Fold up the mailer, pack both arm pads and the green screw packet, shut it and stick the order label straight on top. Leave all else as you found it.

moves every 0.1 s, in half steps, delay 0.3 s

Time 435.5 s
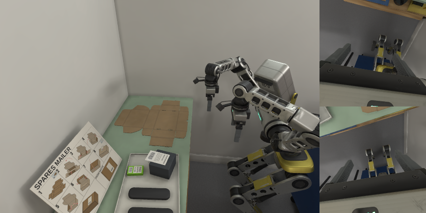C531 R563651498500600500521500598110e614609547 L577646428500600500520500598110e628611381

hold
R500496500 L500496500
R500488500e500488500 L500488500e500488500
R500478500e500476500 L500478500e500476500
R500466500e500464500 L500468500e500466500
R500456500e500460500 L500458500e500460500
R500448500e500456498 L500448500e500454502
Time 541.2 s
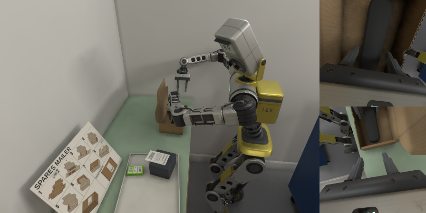C531 R532671585489590458403500525050e609613607 L518698538504598520597501476069e517639455

L477472394498468498500
L472490382498464498500
L474494380498464496500
L474494378498464496500
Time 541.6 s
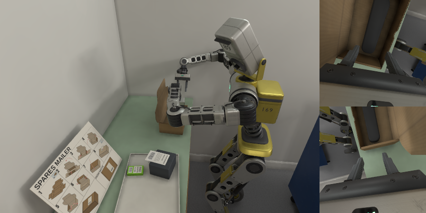C531 R532671585489590458403500525050e609613607 L515683522501598520600501491069e510632439

L472494378498464498500
L472494380498462498500
L472496380498462498500e529486388
L466496381496460496500e536484393
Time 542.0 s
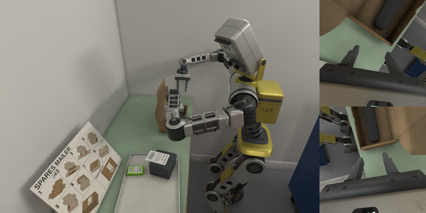C531 R532671585489590458403500525050e609613607 L510682500498598519599500514069e510632421

L455496389496456496500e538484411
L435498409498446496500
L417498429498438498500
L408500440496436498500
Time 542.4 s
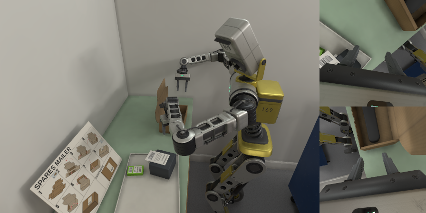C531 R532671585489590458403500525050e609613607 L504680474494598516591499542069e516629397

L407500444496436498500
L407500446496436498500
L407500446496434498500
L407502446496436498500
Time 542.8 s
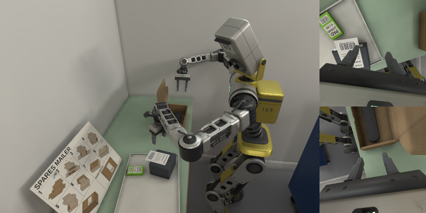C531 R532671585489590458403500525050e609613607 L486680459489599510563498578069e521628387

L411506442498440498500
L429524426498456500500e498498502
L450540417498476500500
L473530443
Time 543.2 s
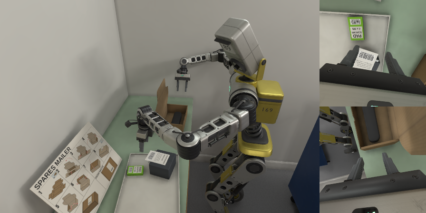C531 R532671585489590458403500525050e609613607 L466681447489599502520500598069e519628390

L491512479500498502500
hold
hold
L500540502500498500510
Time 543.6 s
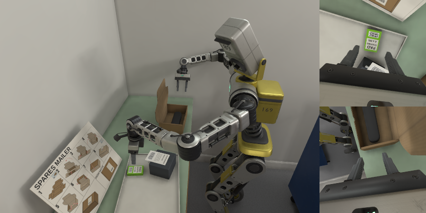C531 R531671585489590458403500525050e609613607 L457686434489599500503500600069e519628389

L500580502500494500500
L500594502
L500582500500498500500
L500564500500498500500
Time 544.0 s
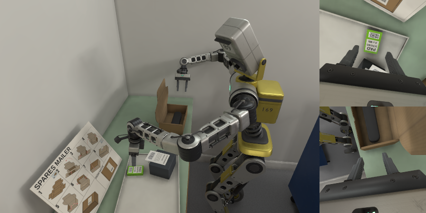C531 R532671585489590458403500525050e609613607 L457692434488599500501500600079e520630389

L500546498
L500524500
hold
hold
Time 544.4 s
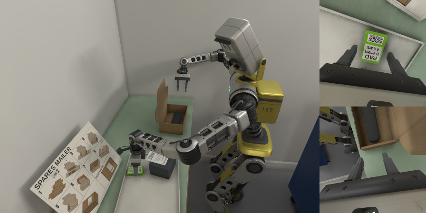C531 R532671585489590458403500525050e609613607 L457709434489599499499501600079e520638393

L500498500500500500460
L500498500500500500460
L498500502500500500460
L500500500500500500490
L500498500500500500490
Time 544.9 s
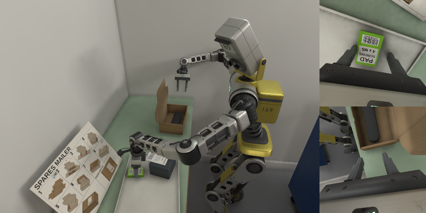C531 R532671585489590458403500525050e609613607 L457710434489599499499501600067e520638393

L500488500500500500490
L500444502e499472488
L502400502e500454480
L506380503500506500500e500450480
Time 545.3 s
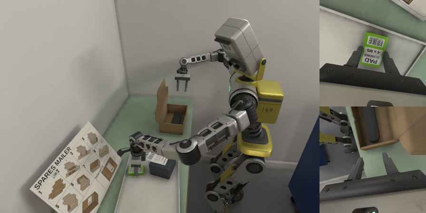C531 R532671585489590458403500525050e609613607 L457710434489599499499501600053e520638393

L517386510500514500500
L539416526500534498500
L563450539500552498500
L576480545498562498500
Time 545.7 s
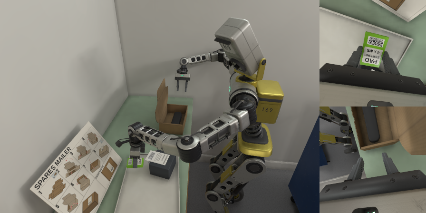C531 R532671585489590458403500525050e609613607 L458692434488599500501500600053e520630389

L578494547498566498500
L578500549500568498500
L578502549500566500500
L578502547500566500500e500496500
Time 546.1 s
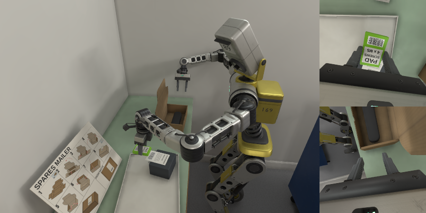C531 R532671585489590458403500525050e609613607 L469679442489599503534501594053e522626385

L578500549500566498500
L579498553500566498500
L577502559500564498500
L566504579500556498500
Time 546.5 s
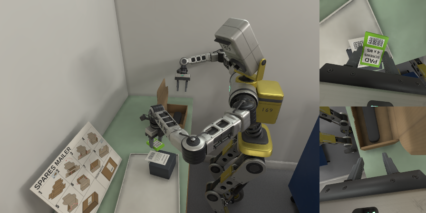C531 R532671585489590458403500525050e609613607 L488680453492599508579502561053e523626384

L554504598500548498500
L540506614500538500500
L528506620500528500500e460506609
L524506620500524500500e469502616
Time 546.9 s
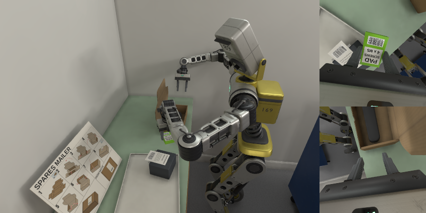C531 R532671585489590458403500525050e609613607 L502680466496599510597501525053e519628390

L524506620500524500500e480500619
L524508620502526500500
L522508620502524500500
L522510618500522502500
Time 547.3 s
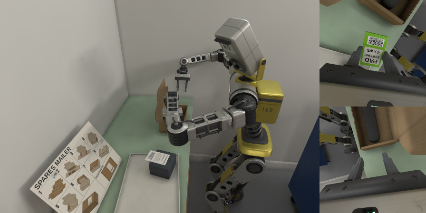C531 R531671585489590458403500525050e609613607 L509681491499600509600501501053e510629414

L522514618500520502500
L518524617502514500500
L513540611502506500500
L508566586502502502500
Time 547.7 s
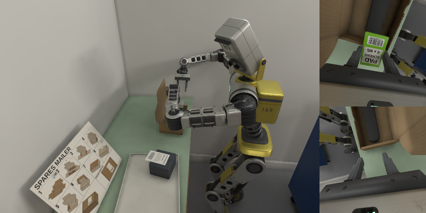C531 R532671585489590458403500525050e609613607 L515683520501600509598501480053e512631446

L504584554
L499576524e523530527
L497554506
L496528498
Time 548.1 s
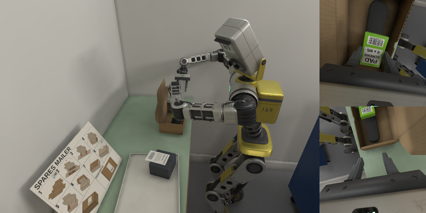C531 R532671585489590458403500525050e609613607 L518692540502600509597500475053e519634463

hold
hold
L500500500500500500500
hold
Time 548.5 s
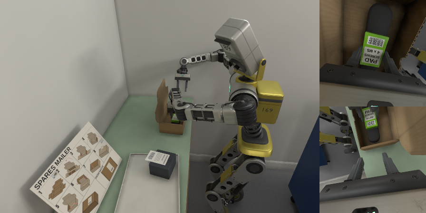C531 R532671585489590458403500525050e609613607 L518703543501599510597501475053e523639466

hold
hold
R473448495480500502491 L498502500500500500522
R445398492459500507500
R429382492449500510500
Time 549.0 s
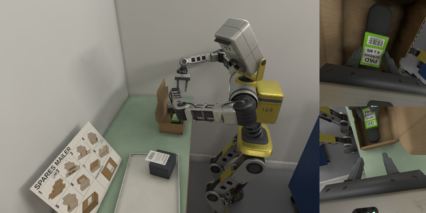C531 R532671585489590458403500525050e609613607 L518703543501600510597501475053e523639466

R421398493453500510500e421486479 L500494496
R409442495468500506500 L500462486
R397486496486500504500 L499426476
R421510495 L492410463506498497500
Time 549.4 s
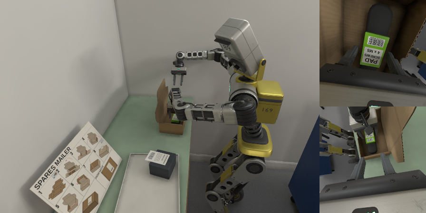C531 R522654584486577437403502525041e601612606 L518703543501600510597501475075e523639466

R463508496 L486408445515498494500
L475416428527500491500e452480379
R500502500e500510502 L468428417539500487500
L461438410543500487500
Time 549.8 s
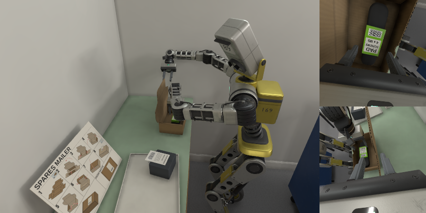C531 R503648583484566427403503524041e579612597 L517690538502599512597501476075e517634460

L459442406545500487500
L453442411543500487500
L442444416541500487500
R500500500498500500500 L430446422539502487500
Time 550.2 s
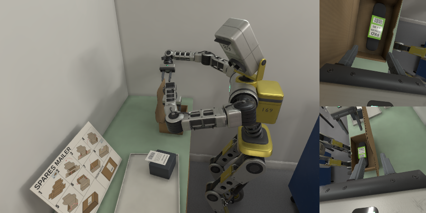C531 R502648583483566427403503524041e578613597 L511674521509593536597500476075e510633430

L421448427537500488500
L437462447525500491500
L471484477512500497500
hold
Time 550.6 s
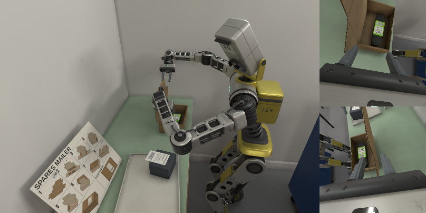C531 R502648583483566427403503524041e579613597 L499661503517576563597499476075e515637403

hold
hold
hold
L500500500
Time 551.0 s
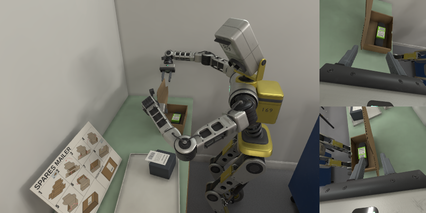C531 R502648583483566426403503524041e579613597 L491656496519567572597498476075e517638398

R500498500
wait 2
R498504496 L492502503
R493524477 L456510517
R491546455 L415522532e474494568
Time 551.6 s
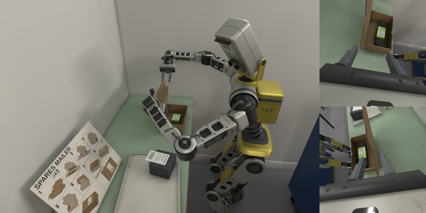C531 R502648583483566427403503524041e579613597 L491656496519567571597498476075e517638398

R488558447e509530507 L398530540500498500500
R488554449 L405538545500490500500
R492534467 L442562553498470500500
L480580555498454502500
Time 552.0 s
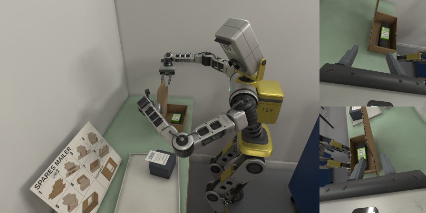C531 R501653578484566427403503524041e579615597 L482659499519567571597498475075e514638405

L502556534500466502500
L503518512
hold
hold
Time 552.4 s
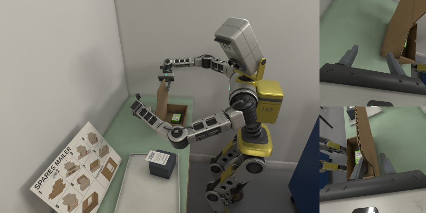C531 R499660571483566427403503524041e579620597 L469673511504568573600498497075e513642416

hold
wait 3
R500498500500500500460 L500500498
hold
hold
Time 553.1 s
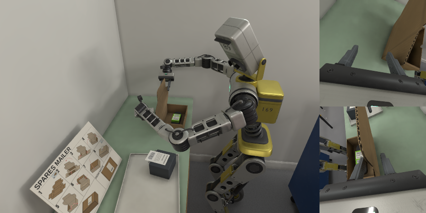C531 R500660571483566427403503524041e579619597 L469673512501568574600498500075e513642415

R500502500 L502500500
L506500497
L513500494500502500500
L521500491500508500500
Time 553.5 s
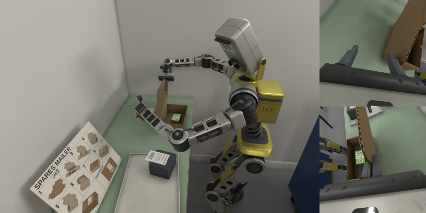C531 R499660571483566427403503524003e579619598 L469673511501568574600498500075e513642415

L529500493500512500500
L540500499500514500500
L549500504500518500500
L552500514500520500500
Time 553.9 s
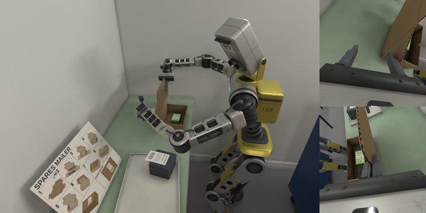C531 R500660571483566427403503524003e579619597 L472673510503568574600499497074e514643413

L551500526500520500500
L549500541500518498500e493498525
L542502549500514498500
L530502553
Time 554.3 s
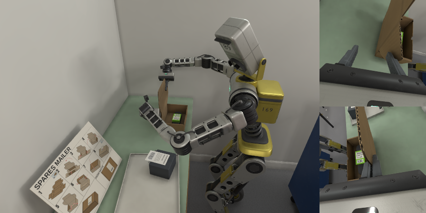C531 R500660571485566426403503522003e579619597 L481673511512567573599499485074e515644412

L518502552
L504500552
L496500549
L495500529
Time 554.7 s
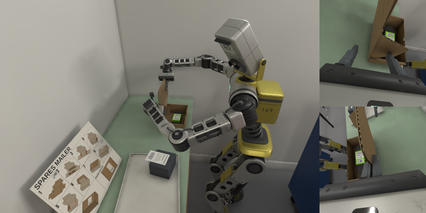C531 R500660571485566426403503523003e579620597 L489673520519568571597498475075e513644418

hold
L500500500
hold
hold
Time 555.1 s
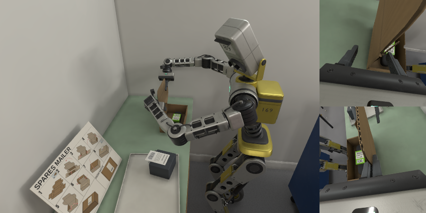C531 R500660571484566426403503524003e579620597 L490673529520567571597498475075e513644427

hold
R500502498500502500540 L500500500500500500460
R500502498500502500540 L500498500500500500460
R500500498500502500540 L498500500500500500460
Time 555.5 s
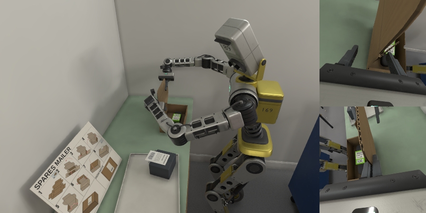C531 R500660571484566426403503524003e579620597 L490673529519567571597498475075e513644427

R501494506500502500532 L498502500500500500490
R510468535500508500500 L500502500500500500481
R516444567500518500500
R508438584500528500500e532472514
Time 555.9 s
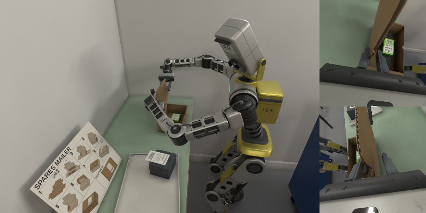C531 R500660571483566427403503525064e580620598 L490673529520567571597498475017e513644427

R490450588500534500500e513476507
R459482583500542500500e485488496
R438518574500544498500
R449560546500530500500
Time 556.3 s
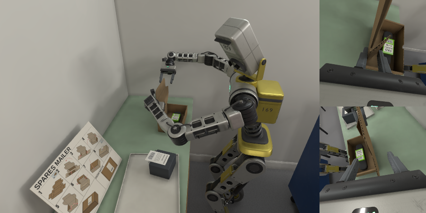C531 R501649585472566430408503540075e585616600 L490673529520567571597498475024e513644426

R474594517502514500500 L498502500500498500500
R490612501
R498604496
R512566501500498500500
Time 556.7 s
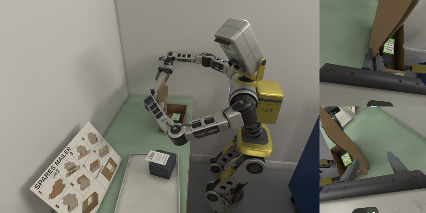C531 R492656598456566439421504561075e580617598 L490673529520567571597498475006e513644427

R524526499500494500500
R530502498500488502500
R531500492500482500500
R534498480500474500500
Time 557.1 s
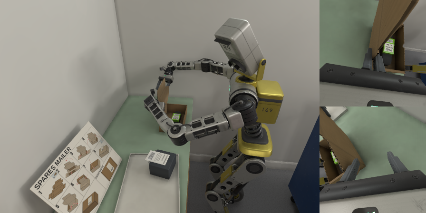C531 R493673598456566439421504561075e579627597 L490673529520567571597498475006e513644427

R539498469500470500500
R537498457500468500500
R532498448500466500500
R521498441500470500500
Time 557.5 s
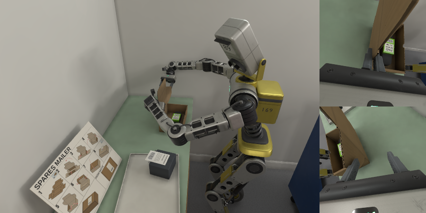C531 R500673595465566433412503548074e581627598 L490673529520567571596499474006e513644427

R513498436500478498500
R503498439498486498500
R491498445e496496498
R476500452
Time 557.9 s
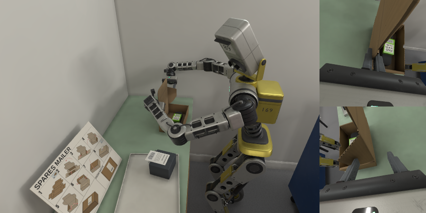C531 R505673584480566428404502528074e583627599 L490673529521567571596498472006e513644427

R471500459
R481500476
R495500495
hold
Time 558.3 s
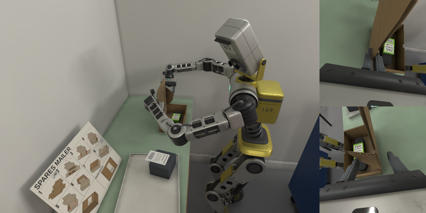C531 R502673572484566427403503524075e581627598 L490673529520567571597498475006e513644426

hold
R500500500
hold
R500500500500502500460
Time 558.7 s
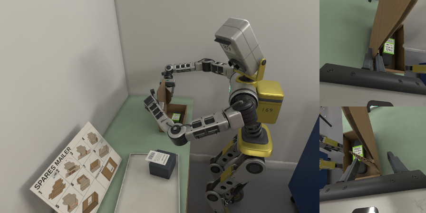C531 R502673572484566427403503524075e580627598 L489673529520567571597498475006e513644426

R500500500500502500460
R498500500500500500460
R498500500500500500461
hold
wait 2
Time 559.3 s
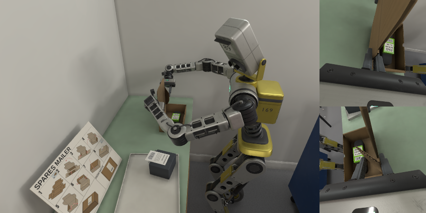C531 R502672572483566427403503525030e581627598 L489673529519567571597499476005e513644426

R500498498
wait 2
R500498498500500500540
R500496498500500500540
R500498498500502498540
R501496506500502498540
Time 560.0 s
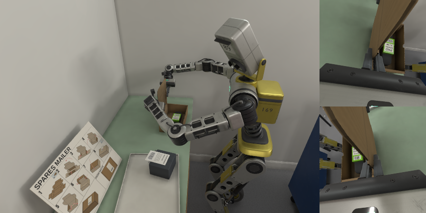C531 R501673572483566427403502524007e581627598 L490673529521567571596498474006e513644427

R510474531500502500500
R517448560
R523434574500502500500
R522436570502504500500 L500502500500498502500
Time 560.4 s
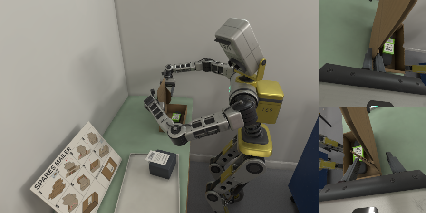C531 R502672572484566427403503524084e581626598 L490673529520567571597498475005e513644426

R527454539512504499500e528466515 L508502499501498512500e498502496
R531474508522502499500e549466522 L516502496505498524500e502502468
R535484490526502501500 L523506493510498533500e505504453
R535486490526502501500 L529508491511500541500e508510449
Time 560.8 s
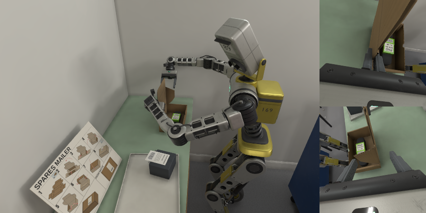C531 R506659586482567428404502526086e583622600 L490673529519567571597499475005e513644426

R533484490528502499500 L533514490512500549500e512516450
R533482492528502499500 L535518490514500553500
R533482492526502499500 L535524488514502553500
R533484492526502499500 L533526490514502553500
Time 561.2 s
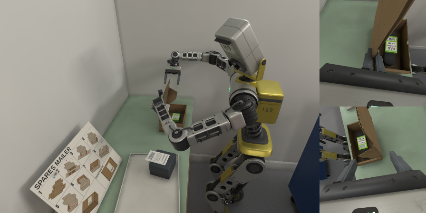C531 R513655586480578441404497528086e595616604 L495674528504565576594523476006e514645418

R533482490528502499500 L531530490514502551500
R532484484528502499500 L527530491514500547500
R522498451528502499500 L521528491511500541500
R510512414528502499500e485482496 L515524494508500533500
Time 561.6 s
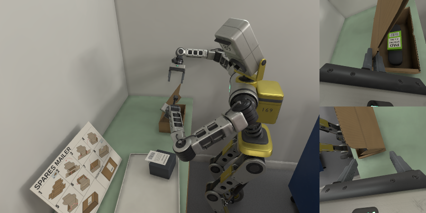C531 R520651584480589459405492529086e603612606 L502677526479553582577560481006e519653409

R506520395528502499500e463476490 L508514497504500518500
R506520393528502499500 L504508498501500506500
R506520395526502499500
R504522395524504499500
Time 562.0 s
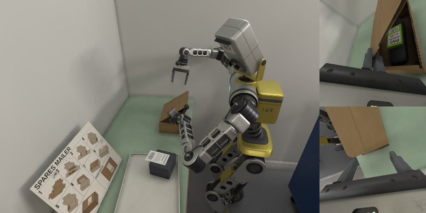C531 R525650574480596479405486528086e605609606 L507683524465536586554583487005e530666405

R496536400518502500500
R490548411510500501500e414490454
R492536447504500500500
R496512480
